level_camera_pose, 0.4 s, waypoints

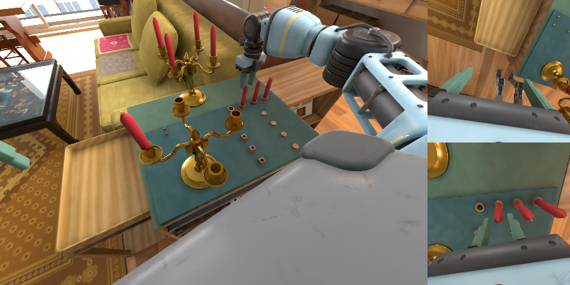R 141 395 601, 0 100 0, 84 0 55, 37. L -369 225 93, 0 100 0, 85 0 53, 110. Base. Head -32 54. Camera 531, 0 81 59, 100 0 0
R535599400500600500584500555037 L408556273500600500585500553110 B500500500 E500500

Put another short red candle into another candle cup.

R535609400
